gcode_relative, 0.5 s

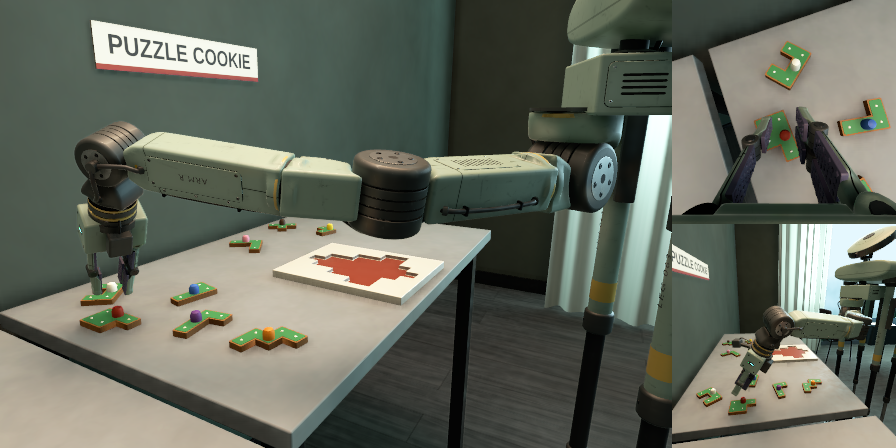R 939 207 70, 38 -31 -87, -63 -78 0, 30. Base. Camera 421 811 336, 22 -95 -24, -97 -23 0

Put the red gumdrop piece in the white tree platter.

G91 G1 X-5.5 Y3.6 Z-27.3
